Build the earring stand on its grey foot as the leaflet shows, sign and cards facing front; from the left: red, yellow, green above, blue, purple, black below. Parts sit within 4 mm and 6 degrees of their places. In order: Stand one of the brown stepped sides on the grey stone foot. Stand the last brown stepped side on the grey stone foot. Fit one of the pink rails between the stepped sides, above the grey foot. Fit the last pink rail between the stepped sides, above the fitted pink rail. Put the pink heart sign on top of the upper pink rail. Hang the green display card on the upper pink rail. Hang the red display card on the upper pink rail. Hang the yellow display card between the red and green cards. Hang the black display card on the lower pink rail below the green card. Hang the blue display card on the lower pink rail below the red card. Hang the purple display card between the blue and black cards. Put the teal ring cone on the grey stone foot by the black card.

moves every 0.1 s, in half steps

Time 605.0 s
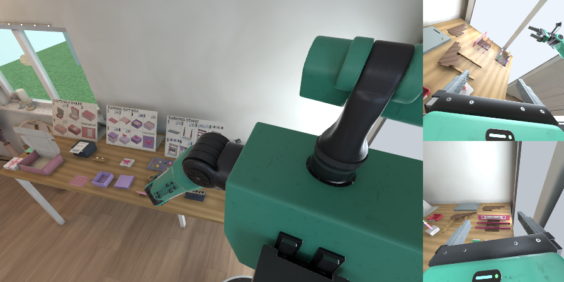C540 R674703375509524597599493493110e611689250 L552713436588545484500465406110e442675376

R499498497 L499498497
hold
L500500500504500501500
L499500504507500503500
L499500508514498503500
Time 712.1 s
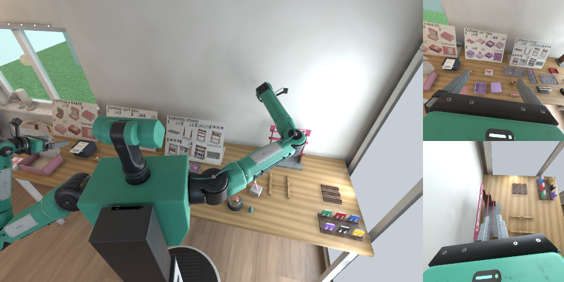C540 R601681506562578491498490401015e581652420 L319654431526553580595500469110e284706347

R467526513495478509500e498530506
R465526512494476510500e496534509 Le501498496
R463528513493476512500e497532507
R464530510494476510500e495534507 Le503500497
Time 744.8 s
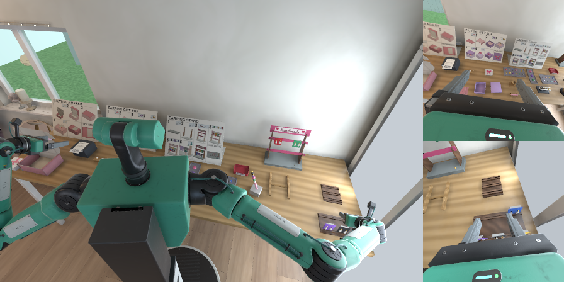C540 R663743382516569571597501477060e576670308 L319654431526553580595500469110e284705347

R549516414505500498500
R548526416505500498500
R541542434504502500500
R532558461503502499500
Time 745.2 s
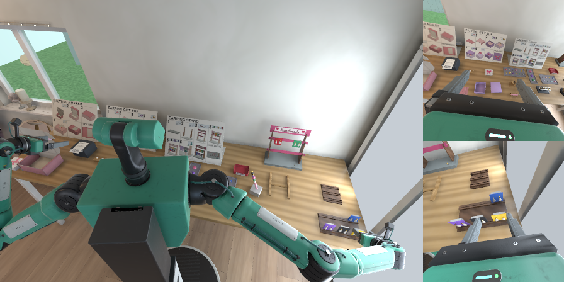C540 R672751365517566574597501476060e576681312 L319654431526553580595500469110e284706347

R523562485501500498500
R511552500500500500500
R504532506
R501512503
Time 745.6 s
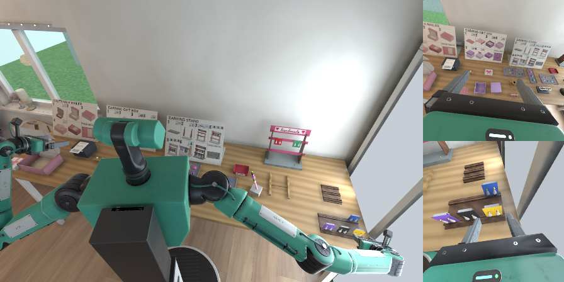C540 R675761365517565574597501477060e579691321 L319654431526553580595500469110e284705347

hold
hold
hold
hold
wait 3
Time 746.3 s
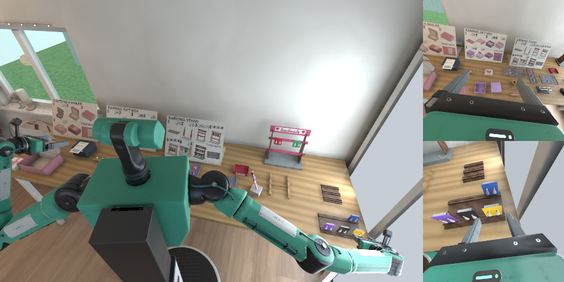C540 R675761365517565574597501477060e579691321 L319654431526553580595500469110e284705347

R500514511
R503528520498502499500
R504528523
R503524520
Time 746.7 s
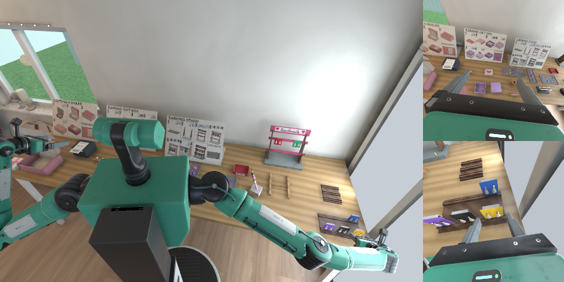C540 R676766369518566573597500476060e580694325 L319654431526553580595500469110e284705347

R504518519
R503512514
R502506507
R499500502
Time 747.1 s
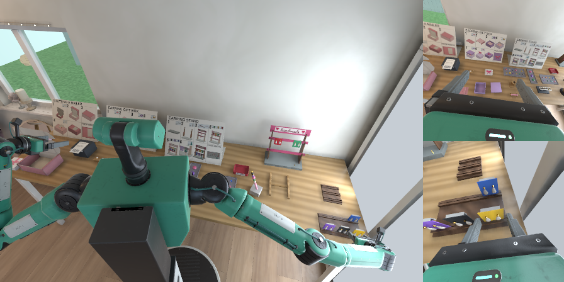C540 R676769372518566573597500476060e581696329 L319654431526553580595500469110e284705347

hold
hold
hold
R498498499500500500497
hold
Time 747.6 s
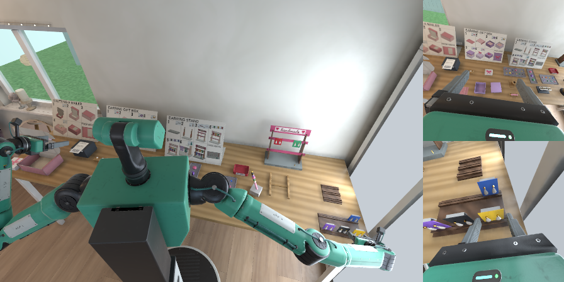C540 R676769372518566573597500476057e581696329 L319654431526553580595500469110e284705347

R500498500500500500497
hold
R497498501500500500497
hold
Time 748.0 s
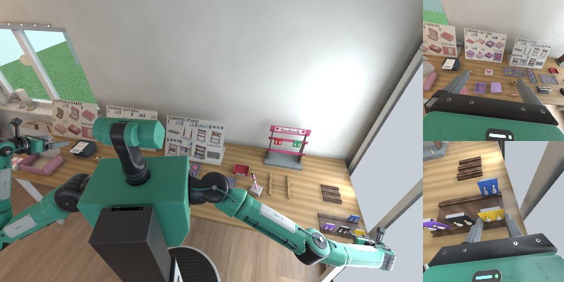C540 R676769372518566573597500476051e581696329 L319654431526553580595500469110e284705347

R498498499500500500497
hold
R500498500500500500497
hold
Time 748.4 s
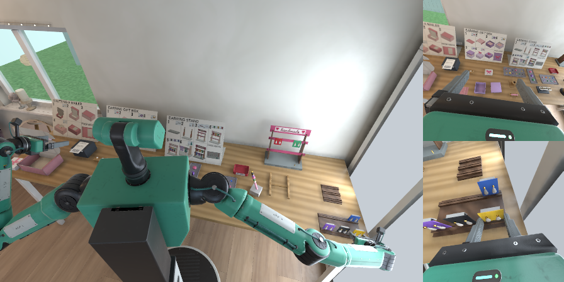C540 R676769372518566573597500476048e581696329 L319654431526553580595500469110e284705347

R498492499
R498482499
R498476499
R498476499
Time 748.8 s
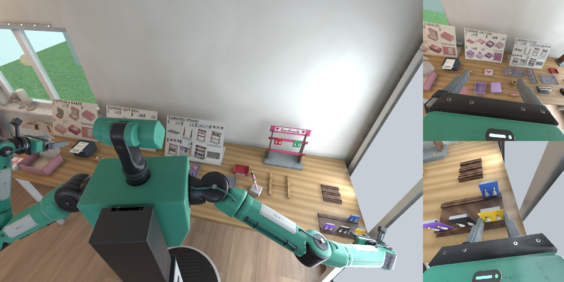C540 R676766371518566573597500476048e581694326 L319654431526553580595500469110e284705347

R500482500
R499490502
hold
hold
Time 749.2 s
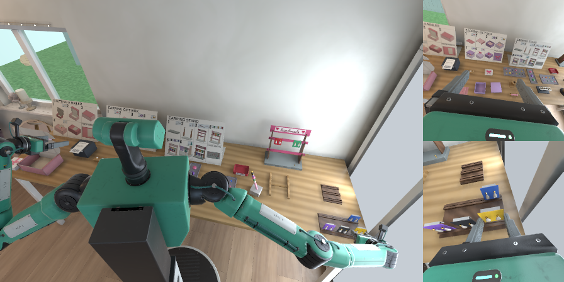C540 R676764372518566573597500476048e581692325 L319654431526553580595500469110e284705347

R496470499e495490481
R494440500
R485418516
R475414537
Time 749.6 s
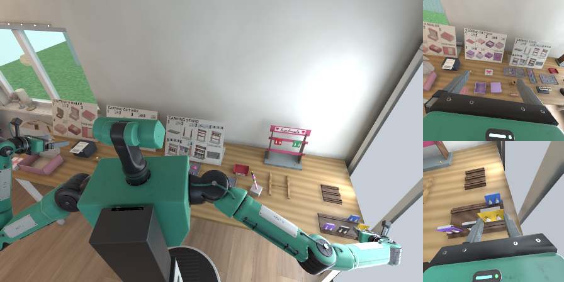C540 R676756372518566573597500476048e579686318 L319654431526553580595500469110e284705347

R465428563498500499500
R457452582496500500500
R452470595
R452480597497498501500
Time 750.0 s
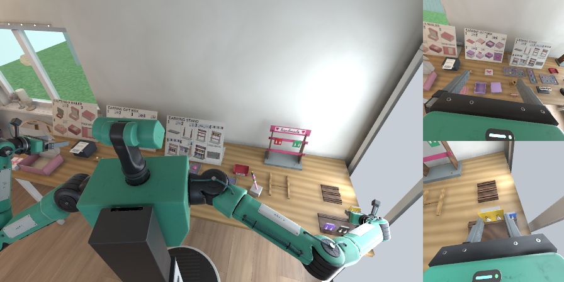C540 R666742390518568571597500475048e578674312 L319654431526553580595500469110e284705347

R453484598497498501500
R453484600496500500500
R451484599496500500500
R452484597
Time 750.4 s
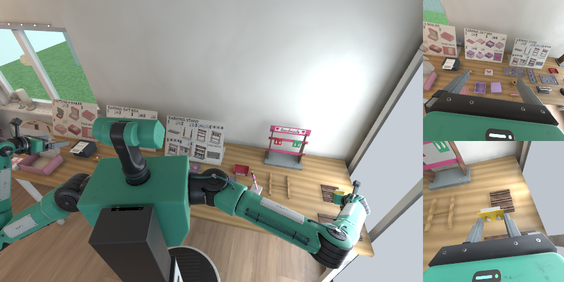C540 R657739411518570569597499476048e583663318 L319654431526553580595500469110e284705347

R452484595497500501500
R452482597496500500500
R453484598496498500500
R453484598497498501500e524462570
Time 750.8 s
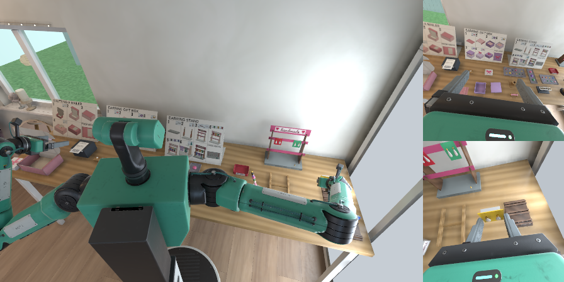C540 R648736430517572567597499476048e589652330 L319654431526553580595500469110e284705347

R452484595497500501500e521462573
R450484594496500500500e518462576
R452484595496500500500e515472577
R452484597497500501500e513484576
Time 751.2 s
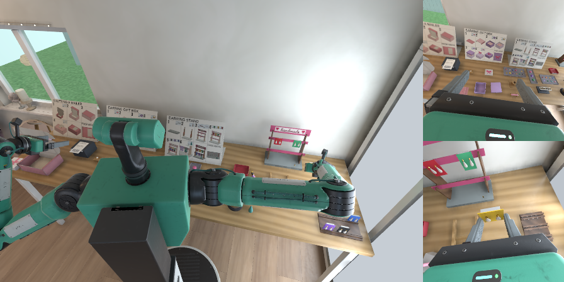C540 R637733454517575564597499476048e593645347 L319654431526553580595500469110e284706347

R452484595497500501500e512500569
R452482595496500500500e510516562
R454482596e510534557
R455484594497502501500
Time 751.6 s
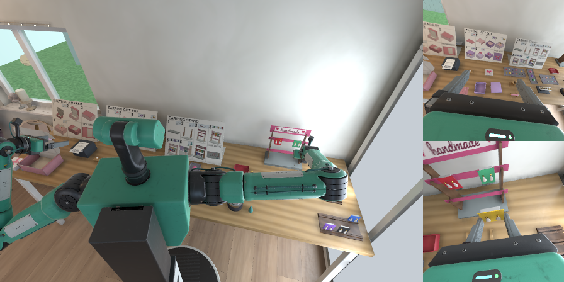C540 R626730476516577562597499477048e595648361 L319654431526553580595500469110e284706347

R457484593497500501500
R463492589498500499500
R474504582498500499500
R484516573
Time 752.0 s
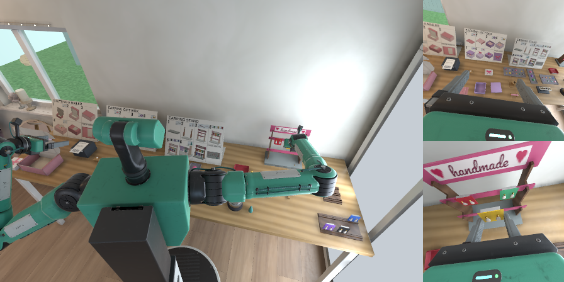C540 R619729496516578560597499477048e596661375 L319654431526553580595500469110e284706347

R495522556
R500522539500500500500
R502512518
hold
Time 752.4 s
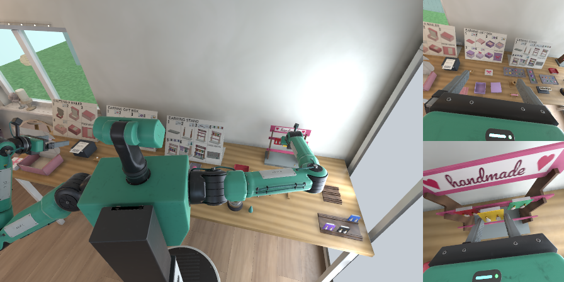C540 R618734506515579560597499477048e595668384 L319654431526553580595500469110e284706347

hold
R499496497
hold
hold
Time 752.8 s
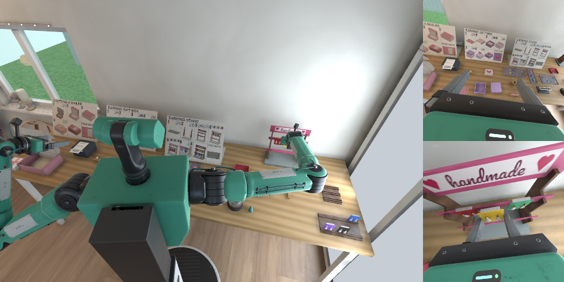C540 R618734506515579560597499477048e595668384 L319654431526553580595500469110e284706347

R503498499
R504496501501502498500
R503496508
R502498511
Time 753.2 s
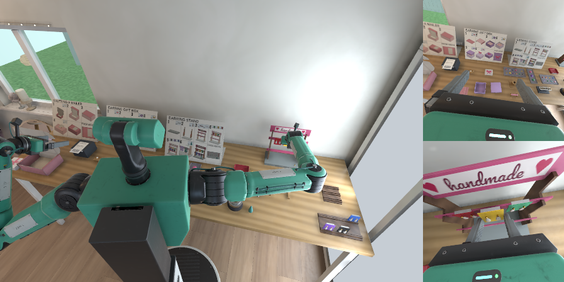C540 R619734507517578560597498476048e594669385 L319654431526553580595500469110e284706347

R503498514
R503498514
R503498510
R500498504
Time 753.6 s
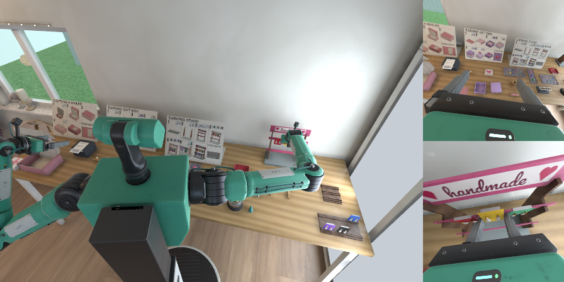C540 R620734510516578560597498476048e594671388 L319654431526553580595500469110e284706347

R500500500
R498504499
R499508497
R500510496
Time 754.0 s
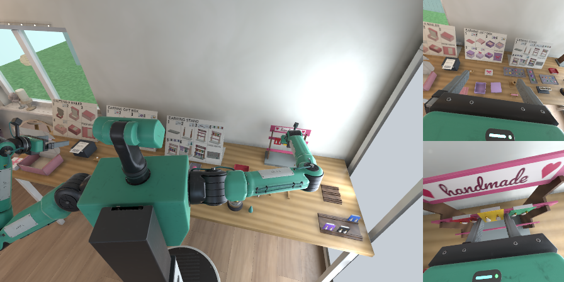C540 R620736510517578560597498476048e593672388 L319654431526553580595500469110e284706347

R500512496
R498510495
hold
R499500497
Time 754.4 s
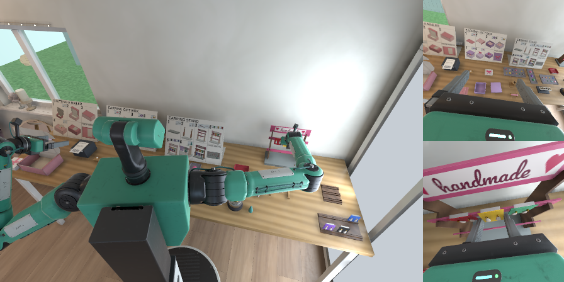C540 R620738510517578560597498476048e593672388 L319654431526553580595500469110e284706347

hold
hold
hold
R500498500499500502506
hold
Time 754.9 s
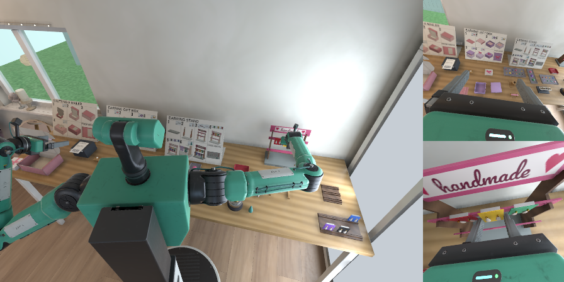C540 R620738510516578560597499476054e593672388 L319654431526553580595500469110e284706347

hold
hold
hold
hold
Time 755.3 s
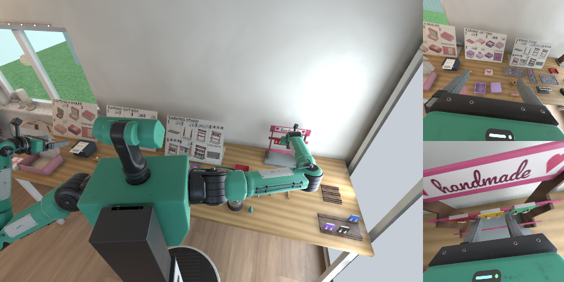C540 R620738510516578560597499476054e593673388 L319654431526553580595500469110e284706347

hold
hold
R499496497
hold
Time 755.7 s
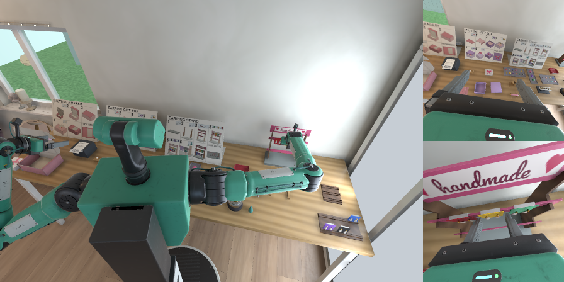C540 R620738510516578560597499476054e593672388 L319654431526553580595500469110e284706347

hold
R499498497
hold
R498496495
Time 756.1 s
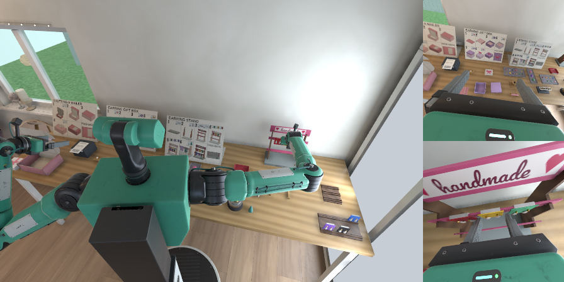C540 R620738510516578560597499476054e593672388 L319654431526553580595500469110e284706347

R494482476
R490468453
R490456427501500498500
R492454411503500499506
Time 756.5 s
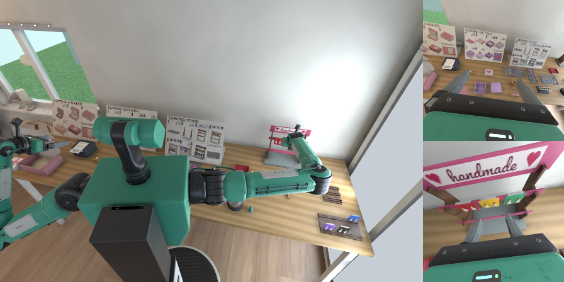C540 R618731498517578560597498475054e596664379 L319654431526553580595500469110e284706347

R504468401504500500500
R515488396504500500500
R524506395504498500500e493434431
R531514394506498500500
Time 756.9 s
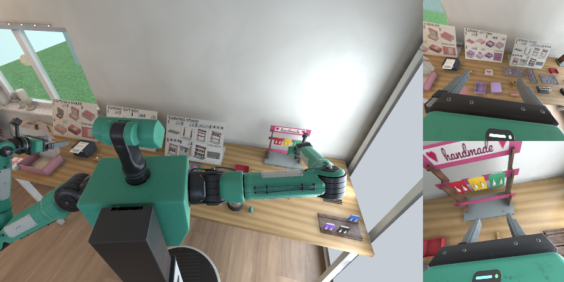C540 R622729476517575563597498476060e595647362 L319654431526553580595500469110e284706347

R532516395506500500500
R532516395506500500500
R531516398507500498500
R534514397507500498500
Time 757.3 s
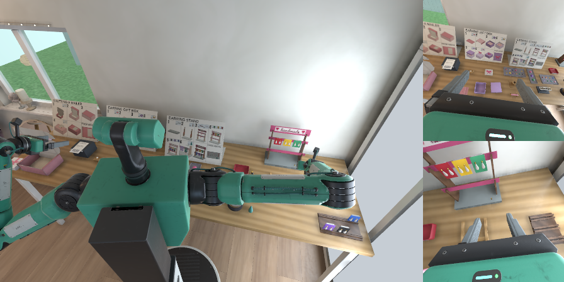C540 R629733453518572567597499475060e592640348 L319654431526553580595500469110e284705347

R532516396505500498500e481536405
R532516396507498498500e476540407
R532516396507498498500e469550404
R532514396505500498500e460566399
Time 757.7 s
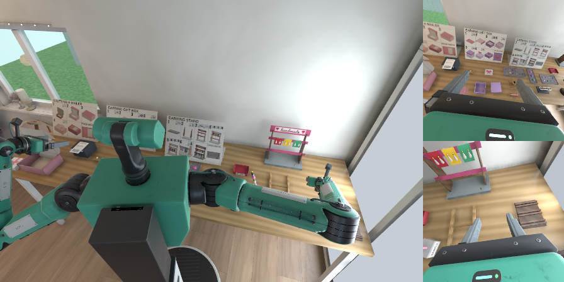C540 R637737430518568571597499476060e587649326 L319654431526553580595500469110e284706347

R532514396504500500500e455572405
R532516396506500500500e452572419
R532518396507500498500
R532516396507500498500
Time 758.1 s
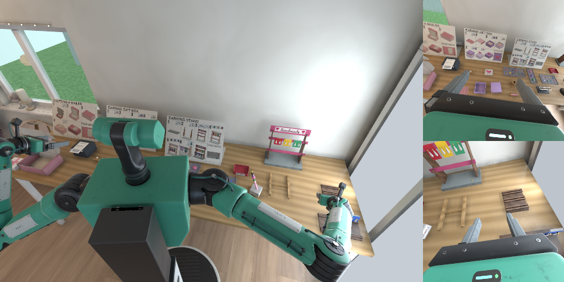C540 R643740408519564574597500476060e576665308 L319654431526553580595500469110e284706347

R531514398507500498500
R531516398505500498500
R534516397505500498500
R533516399506500500500
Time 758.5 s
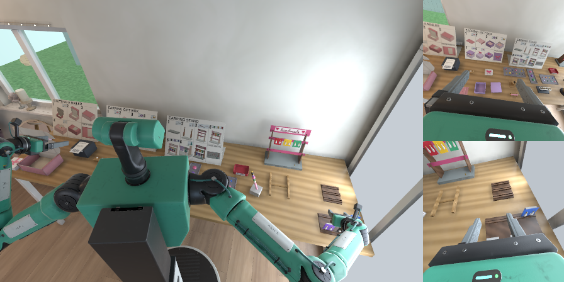C540 R650744385519560577597500476060e566678298 L319654431526553580595500469110e284705347

R532522401506500500500
R530530411505500498500
R527548435505500498500
R522564461
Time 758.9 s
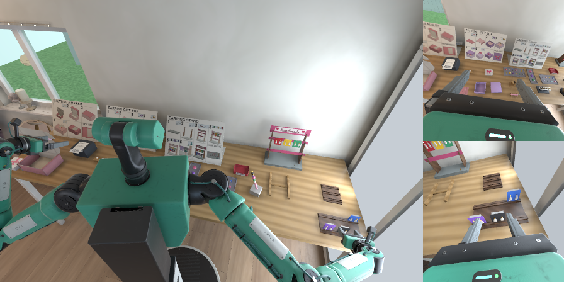C540 R656751369520557580597500476060e562689298 L319654431526553580595500469110e284705347

R514562486
R508550501
R504526506
hold
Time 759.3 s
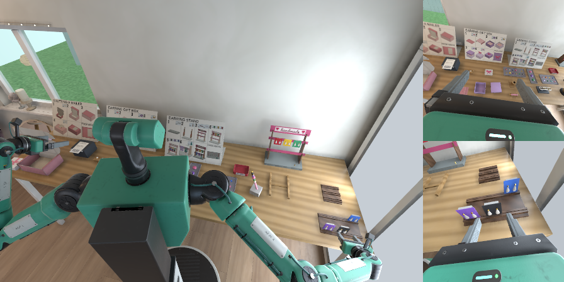C540 R658762368519556580597500476060e564696303 L319654431526553580595500469110e284705347

hold
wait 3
R499500502
hold
hold
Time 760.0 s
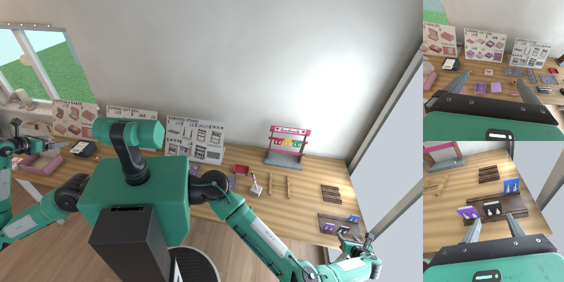C540 R658762368520557580597500476060e564696303 L319654431526553580595500469110e284705347

hold
R503510514503500499500
R507522526504502500500
R507526531504502500500
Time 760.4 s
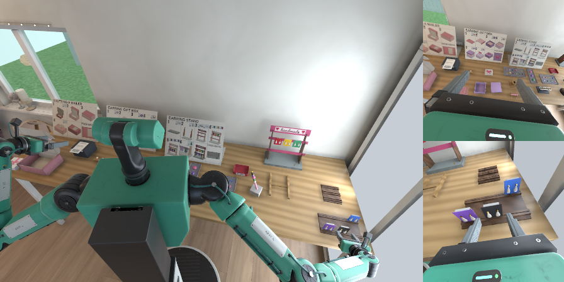C540 R659765371520555581597501475060e564699306 L319654431526553580595500469110e284705347

R507522526
R506516524
R504512519
R501506509500500500500
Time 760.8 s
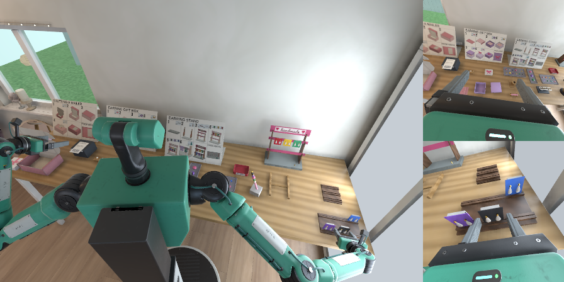C540 R660769376520554581597500475060e566702310 L319654431526553580595500469110e284705347

hold
hold
R500498500500500500497
hold
R500498500500500500497
